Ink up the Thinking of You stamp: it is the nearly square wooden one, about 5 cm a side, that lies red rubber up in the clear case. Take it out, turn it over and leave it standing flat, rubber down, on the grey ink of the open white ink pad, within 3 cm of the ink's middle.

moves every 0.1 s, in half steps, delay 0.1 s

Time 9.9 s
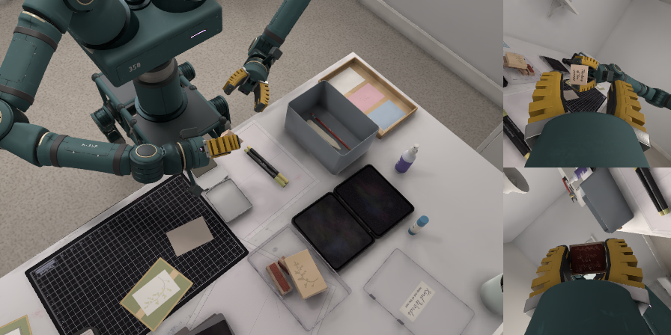C560 R494710387590517540468587536048e368698388 L502703415475483405414459530061e551644497

R479496532524500485500e483572545 L469510477500500504500
R487496520516500491500 L486504488
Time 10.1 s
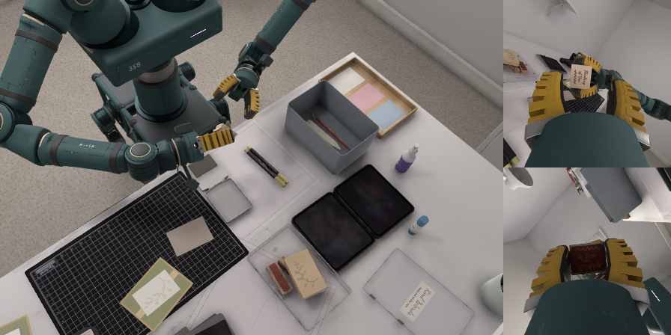C560 R491709392591507541473585546048e365707394 L497704411476482405415457530061e550648492

hold
R498500504
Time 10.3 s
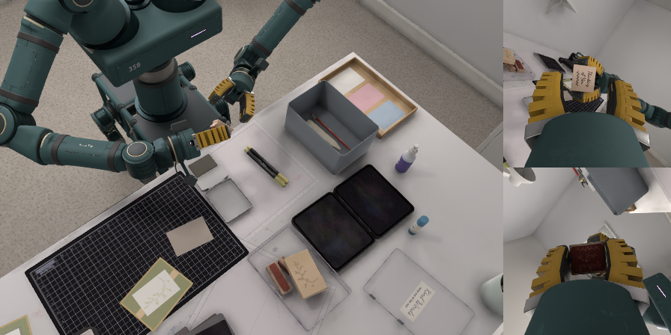C560 R489709394591501541476582551048e364712397 L495705410476481405415456530061e550649490

hold
hold
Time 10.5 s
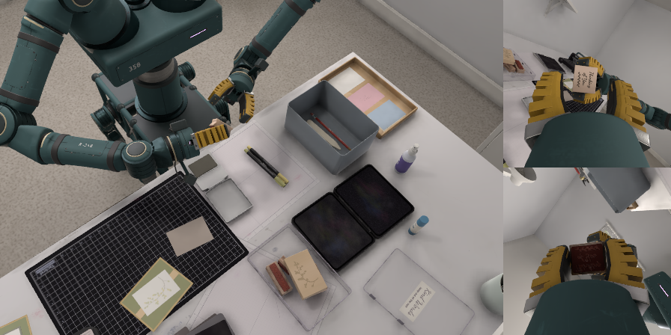C560 R489709394591500541477582552048e363712398 L495705409476481405415456530061e549649490

L494502486
L489504469502500501500
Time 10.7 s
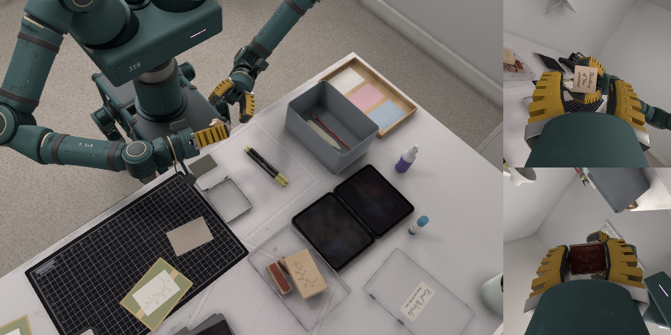C560 R489709394591500541477582552048e363712398 L495705409476481405415456530061e549649490

L483506455
L479506450501500503471
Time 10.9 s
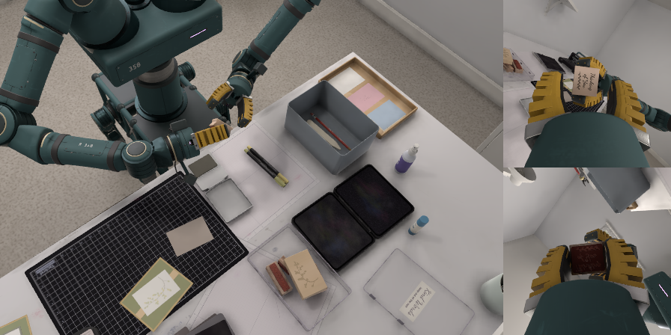C560 R489709394591500541477582552048e363712398 L494705405476482405415456530061e549650488

L483506459501498503500
L489504474
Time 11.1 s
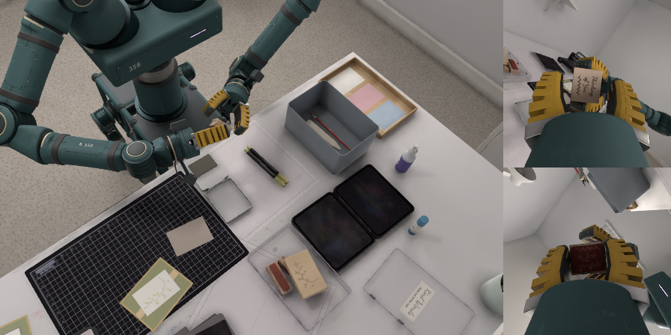C560 R489709394591500541476582552048e363712398 L491706400476482405416455530061e547652484

hold
hold
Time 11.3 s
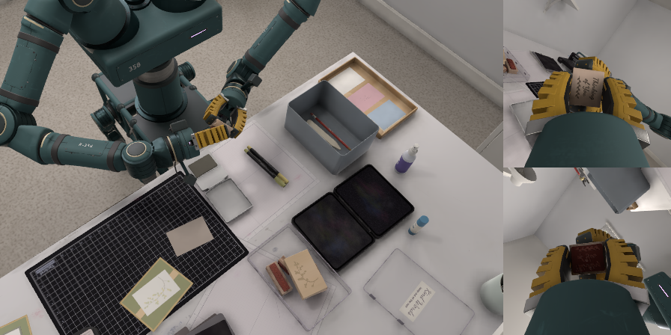C560 R489709394591500541477582552048e363712397 L491706398477482404416455529042e546653482

hold
hold
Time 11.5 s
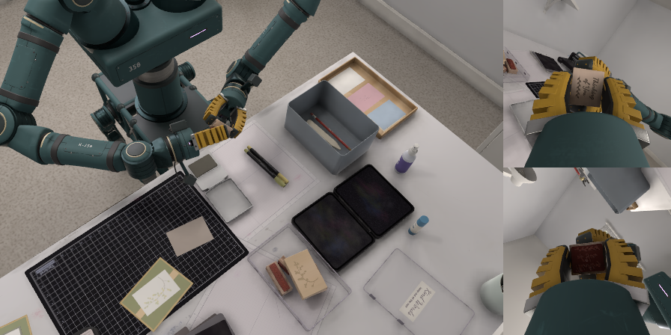C560 R489709394591500541477582552048e363712398 L491706398477482404416455529042e546653482

L499500497
hold
hold
R501498503500498500518
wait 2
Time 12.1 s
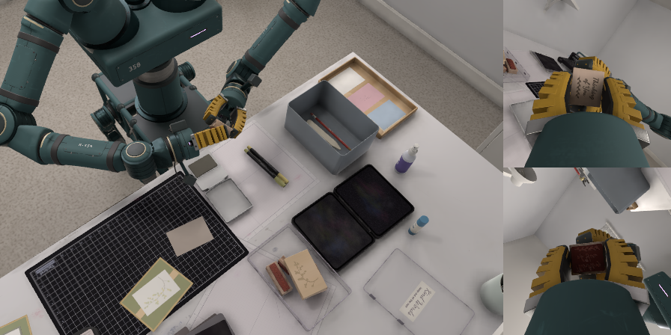C560 R489709394591500541476582552048e363712398 L491706398477482404416455529042e546653482

hold
hold
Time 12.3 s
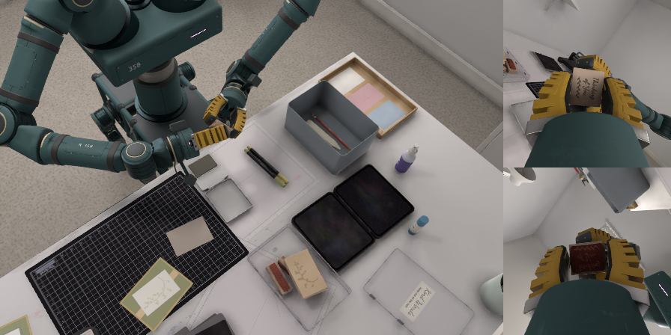C560 R489709394591500541476582552063e363712397 L491706398477482404416455529042e546653482

L500500500500500500490
R496502498 L503498504
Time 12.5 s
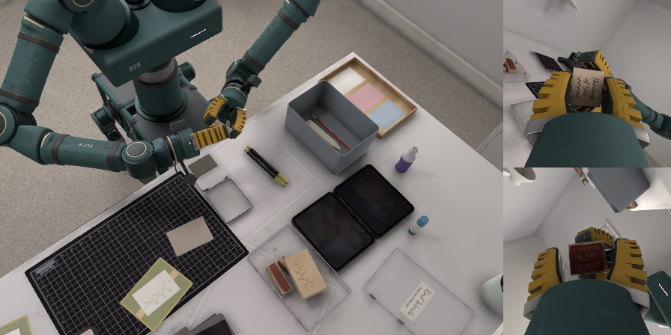C560 R489709394591500541476582552067e363712397 L491706398477482404416455529042e546653482

R490504493 L503496506
R477506483 L507496513501502498500
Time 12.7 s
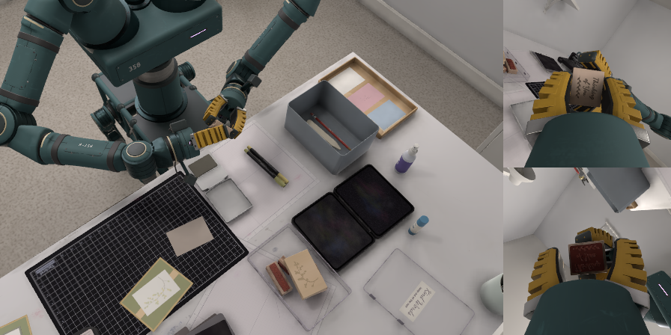C560 R489709394591500541476582552067e363712397 L491706398477482404416455529042e546653482

R465506472 L509498518505504496500
R451502469 L508504524507508490500
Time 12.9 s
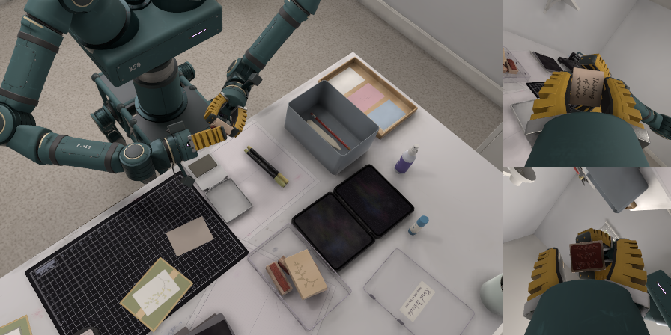C560 R487709393591500541476582552067e362712398 L491706399477482404416455529042e546652483

R438492472 L506512528514512482500
R428480478 L503520529517516477500
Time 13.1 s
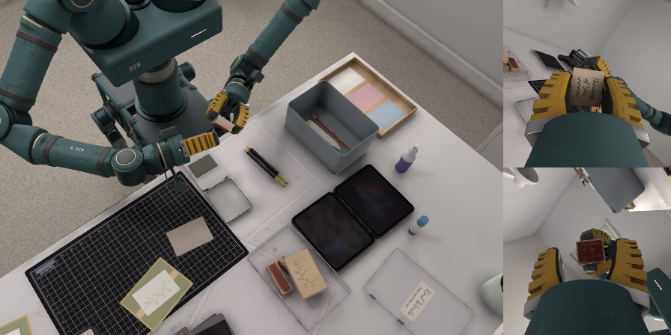C560 R482710389591500541476582552067e359712400 L492706402474486405415457530042e547649485

R422470481 L500524525518516475500
R419466487 L498530521518518475500
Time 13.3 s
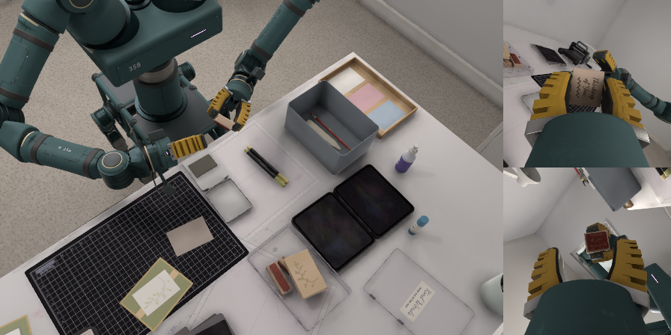C560 R475708387591500541476582552067e354711402 L493708405468494406413462532042e546645486

R417466486e452500540 L497532519520518475500
R423468487e461508540 L498534517521518473500
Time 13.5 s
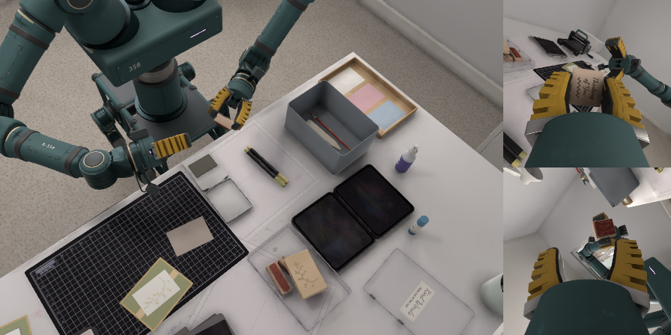C560 R466704385591500541476582552067e348709405 L492711407462503408412467535042e546641487

R436474489e468500531 L499534515518518474500
R456482493e475492518 L501536512518518474500
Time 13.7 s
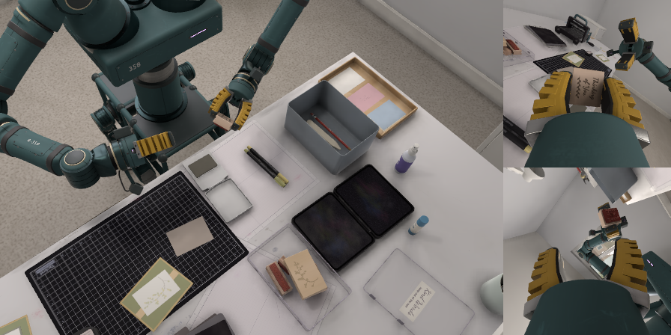C560 R458701384591500541476582552067e343709409 L492715409457513411412473539042e544637486

R477490497 L499536511520518475500
R492496498 L498536508520518475500
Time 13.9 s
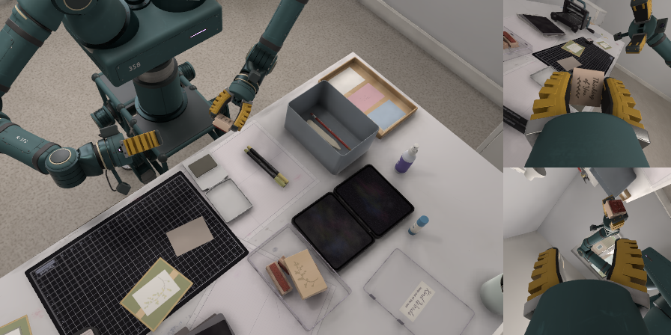C560 R453699383591500541476582552067e340708412 L492718410453523415412478543042e543635485

L499536506520518475500
L497536505518518474500
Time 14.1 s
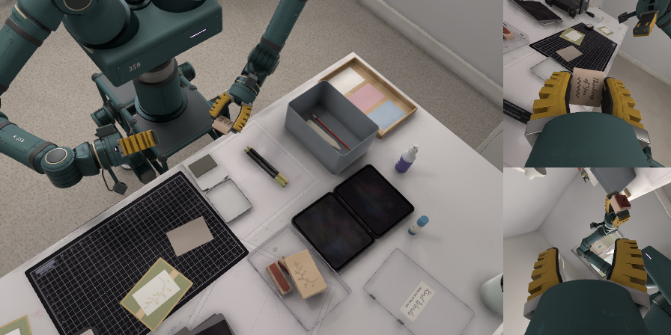C560 R452698383591500541476582552067e340708412 L492722411450534420413483547042e541632484

L497538505519518472500
L496538503520518475500
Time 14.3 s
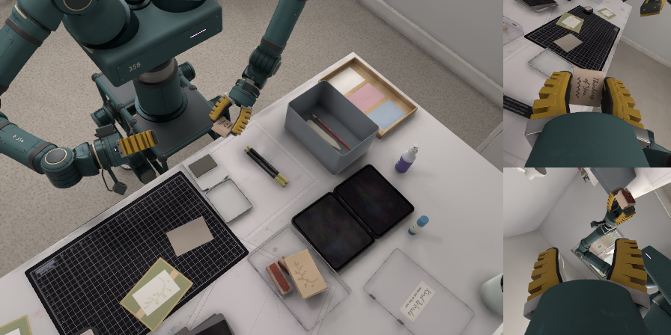C560 R452698382591500541476582552067e340708412 L492726412449544426415487552042e538630482

L499538502520516475500
R500500500 L499536502518516474500
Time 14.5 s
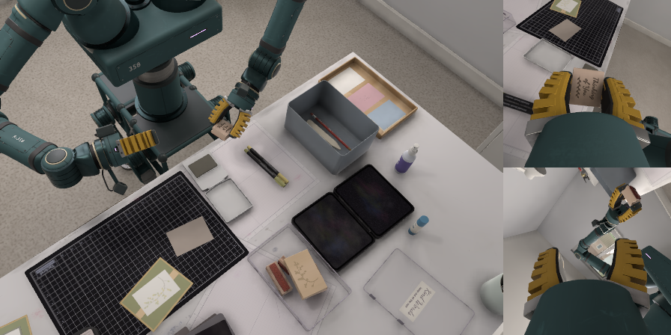C560 R452698382591500541476582552067e340708412 L491730412448554433418491556042e536629479

L498538504519518472500
L497538501520518475500
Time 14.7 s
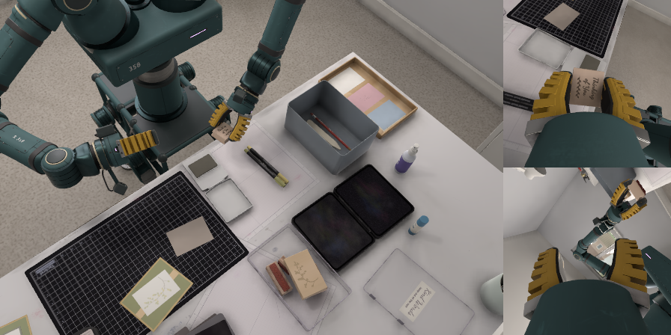C560 R452698382591500541476582552067e340708412 L491734412450562440420495560042e533628476

L498536499519516476500
L500528500516514479500
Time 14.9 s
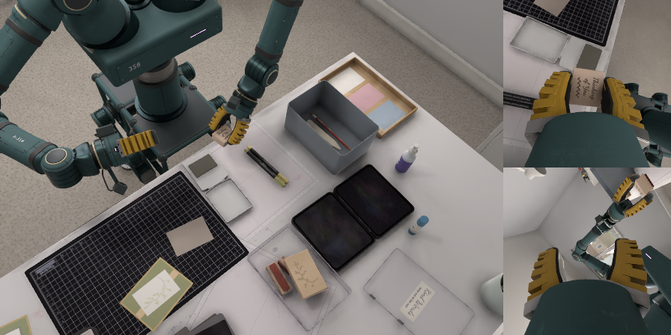C560 R452698382591500541476582552067e340708412 L491738412453571448424497565042e530628472

L498520499510510485500
L498512499506506492500
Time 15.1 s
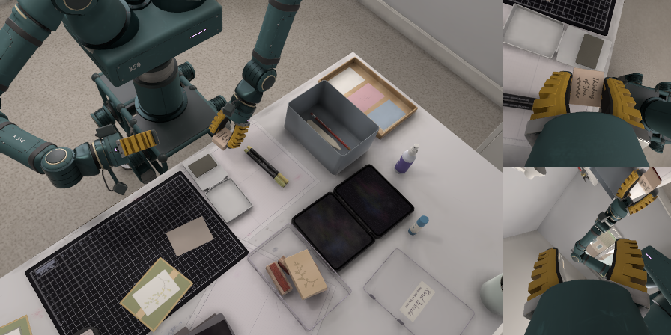C560 R452698382591500541476582552067e340708412 L491741412456578455428499569042e527628469

hold
L500500500501500498500
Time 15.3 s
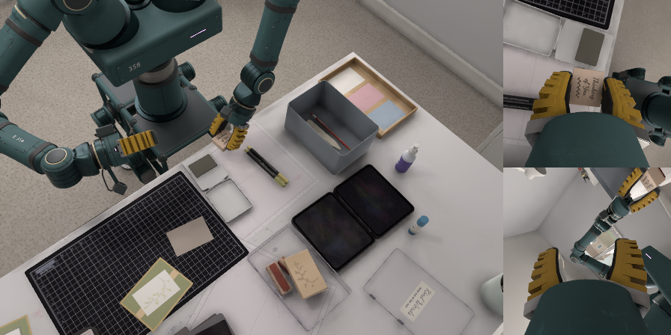C560 R452698382591500541476582552067e340708412 L491743412457580458430500571042e525627467

hold
hold
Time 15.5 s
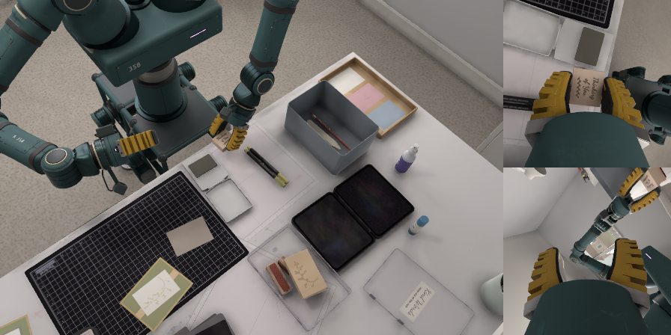C560 R452698382591500541476582552067e340708412 L491743412458581458430500571042e525627467

hold
L490500493
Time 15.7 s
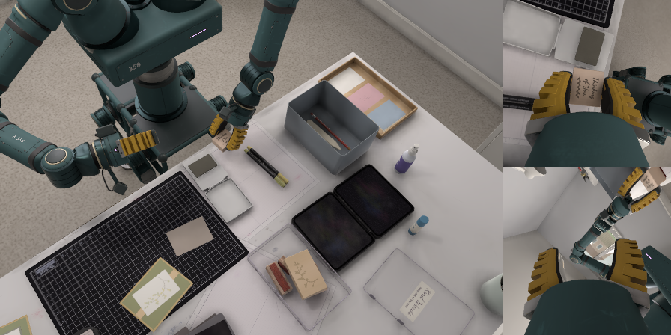C560 R452698382591500541476582552067e340708412 L491743412458581458430500571042e525627467

L479502480
L462504464
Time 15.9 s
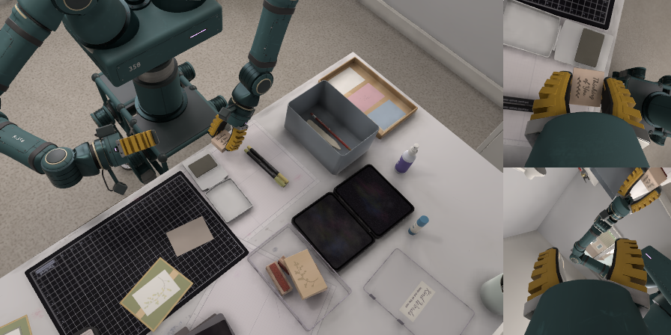C560 R452698383591500541476582552067e340708412 L489743411458581458430500571042e525627467

L453506452
L447512450
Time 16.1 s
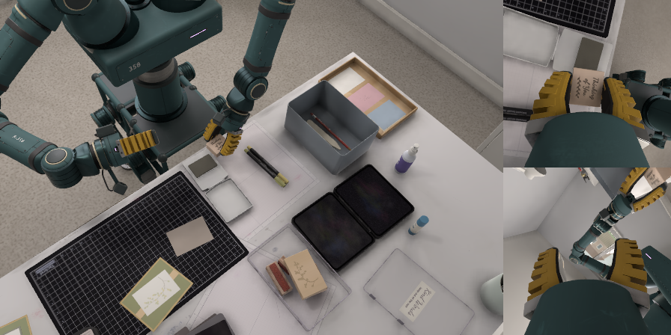C560 R452698382591500541476582552067e340708412 L485743407458581458430500571042e523629464

L453518452
L466524466
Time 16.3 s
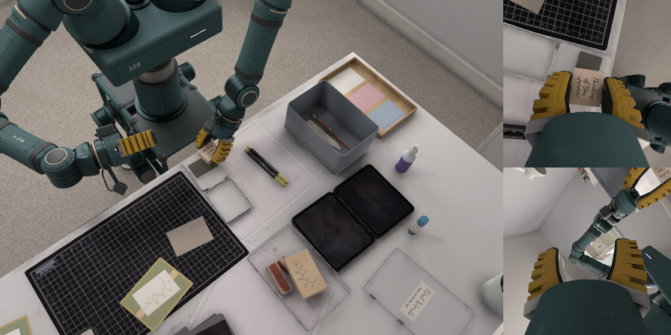C560 R452698382591500541476582552067e340708412 L480745402458581459430500571042e520631460

L480524478
L491518491
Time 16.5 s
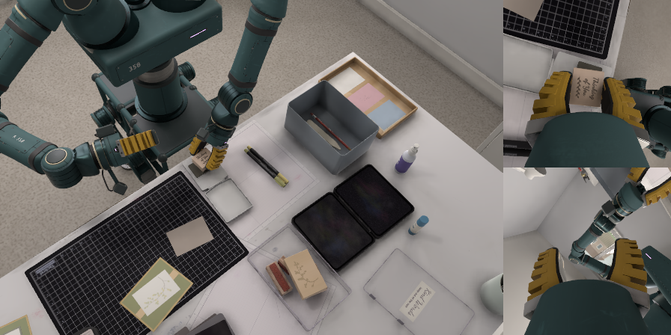C560 R452698382591500541476582552067e340708412 L477748399458581459430500571042e518634457

L499510497
L502506501
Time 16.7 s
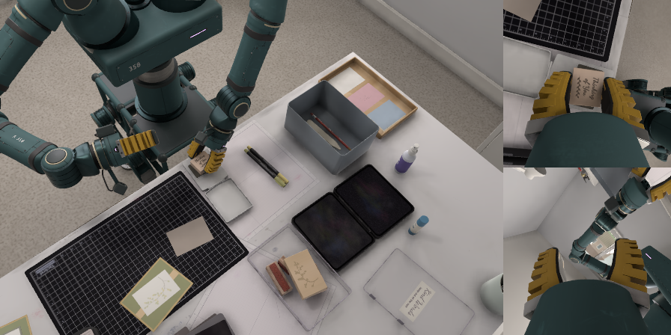C560 R452698382591500541476582552067e340708412 L476749398458581458430500571042e517637456

L502506501501500498500
hold
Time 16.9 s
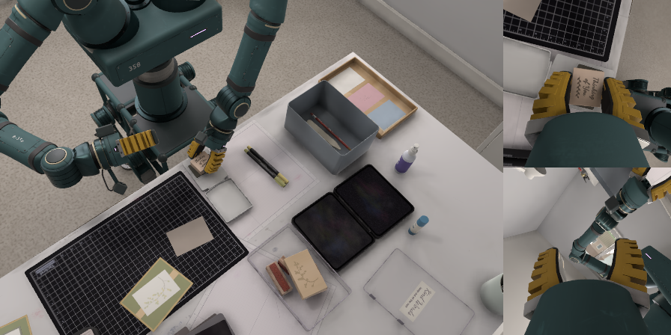C560 R452698383591500541476582552067e340708412 L476749398458580458430500571042e518637456

hold
L502504501
L502502501501500498521
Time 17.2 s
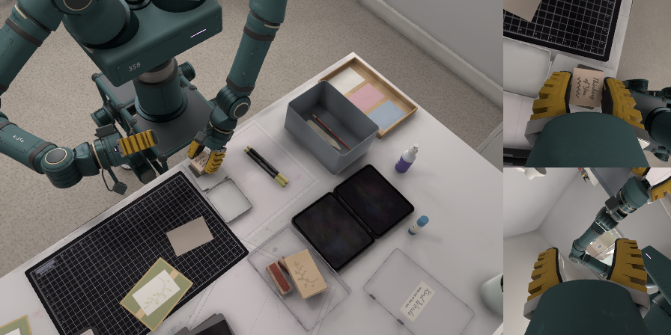C560 R452698383591500541476582552067e340708412 L476749398458581458430500571042e517637456

L502500501
hold
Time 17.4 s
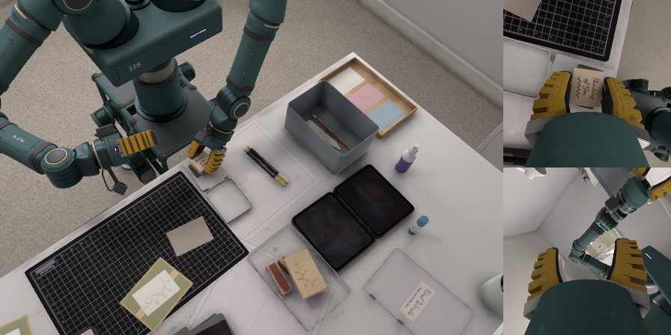C560 R452698382591500541476582552067e340708412 L476749398458581458430501571042e517637456

hold
hold
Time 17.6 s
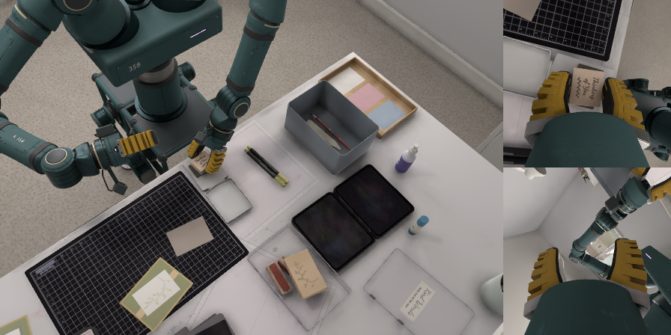C560 R452698382591500541476582552067e340708412 L476749398459581458430501571055e517637456

hold
hold
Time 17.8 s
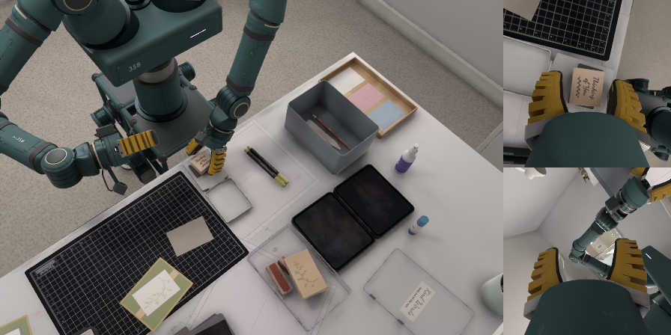C560 R452698382591500541476582552067e340708412 L476749398459581458430501571062e517637456

L500494500
L503484504
L509468509
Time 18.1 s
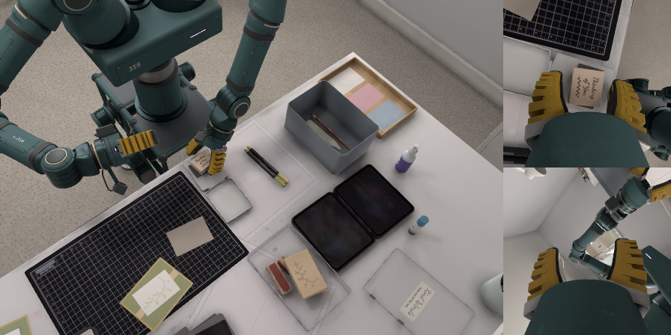C560 R452698382591500541476582552067e340708412 L476749398459581458430501571062e517636456

L517454516
L525442525
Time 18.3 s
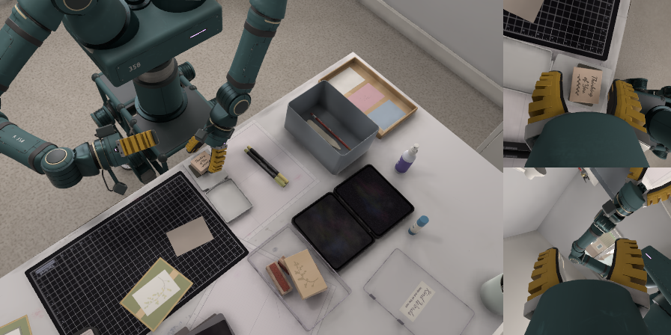C560 R452698382591500541476582552067e340708412 L477746399459581458430501571062e518634457

L532436533
L537434537
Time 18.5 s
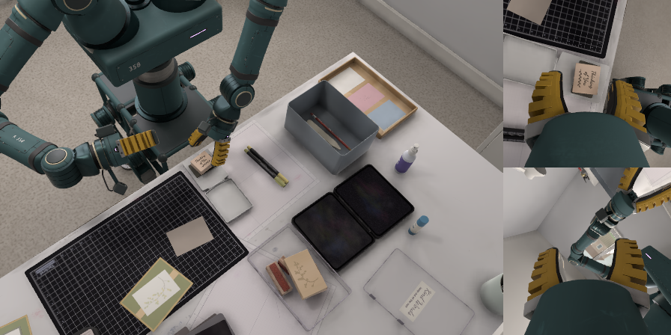C560 R452698382591500541476582552067e340708412 L480740401459581458430501571062e517627460

L538436536
L528452528
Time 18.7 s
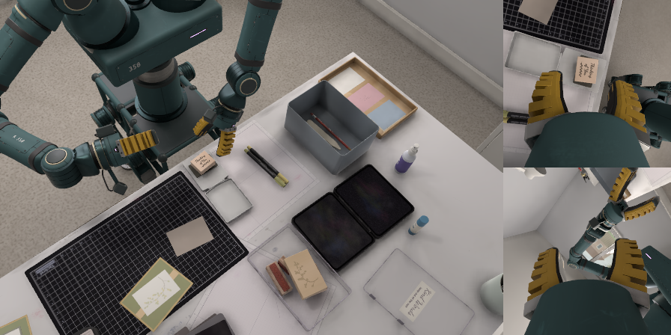C560 R452698382591500541476582552067e340708412 L483733405459581458430501571062e516620465

L517470518
L509486509
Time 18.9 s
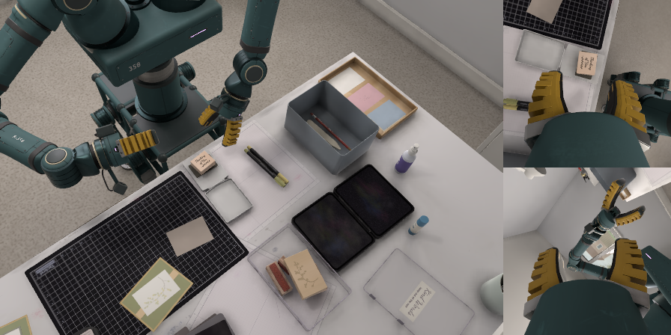C560 R452698383591500541476582552067e340708412 L487727408459581458430501571062e515614468

L504494502
hold
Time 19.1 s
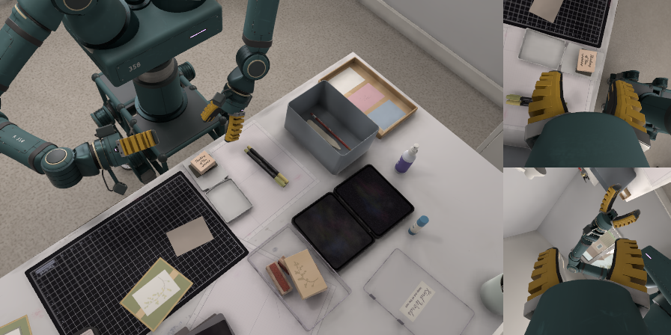C560 R452698382591500541476582552067e340708412 L488726409459581458430501571062e514612470

hold
L500502500
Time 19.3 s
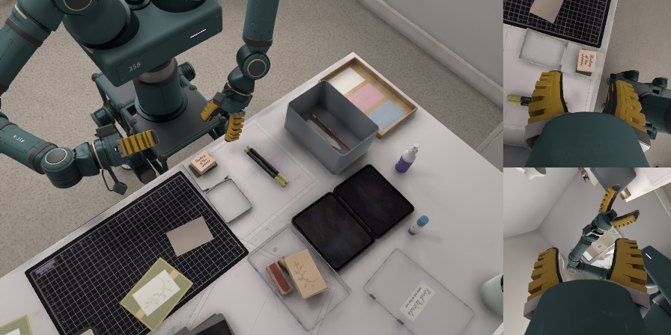C560 R452698382591500541476582552067e340708412 L488725409459581458430501571062e514611470

hold
hold
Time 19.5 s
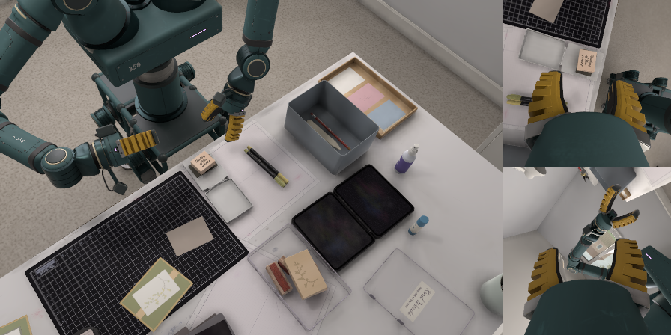C560 R452698382591500541476582552067e340708412 L488725409459581458430501571062e514612470

hold
hold
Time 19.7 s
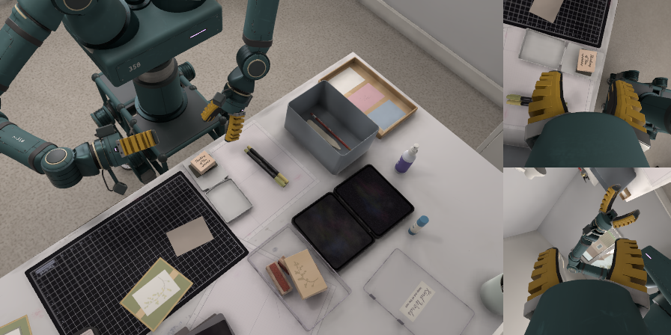C560 R452698382591500541476582552067e340708412 L488726409459581458430501571062e514612470

hold
hold
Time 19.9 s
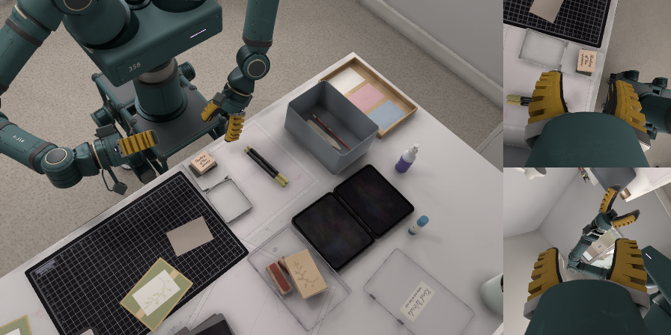C560 R452698382591500541476582552067e340708412 L488726409459581458430501571062e514612470

hold
hold
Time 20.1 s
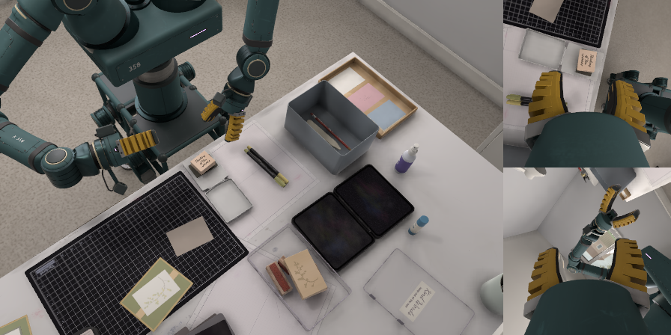C560 R452698382591500541476582552067e340708412 L488726409459581458430501571062e514612470

hold
hold
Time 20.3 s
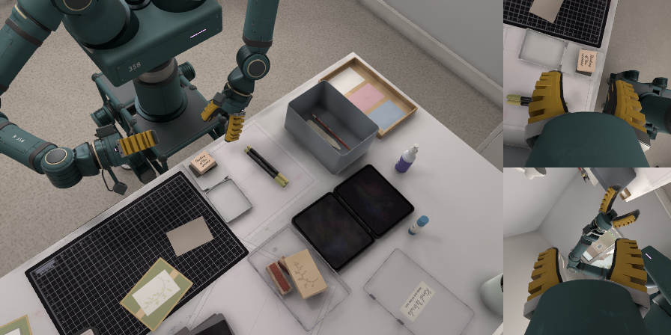C560 R452698382591500541476582552067e340708412 L488726409459581458430501571062e514612470

done
